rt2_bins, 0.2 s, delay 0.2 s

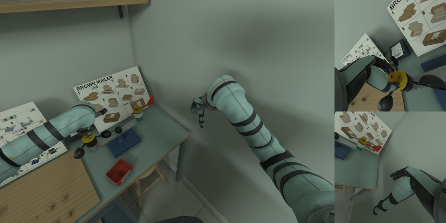R 453 -216 302, -1 0 -100, 100 -2 -1, 81, tips 13 -10 103, 18 89 104, 3 90 105. L 545 262 188, 0 -1 -100, -59 -81 1, 29, tips 13 -19 104, 20 -60 105, 5 -60 105. Base. Camera 102 -18 684, 71 -15 -68, -20 -98 1

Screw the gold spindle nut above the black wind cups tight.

0 128 128 128 128 128 128 0 128 128 128 128 128 128 128 128 128 128 128 128 128 128 128 163 128 128 128 128 128 128 128 128 128 128 128 128
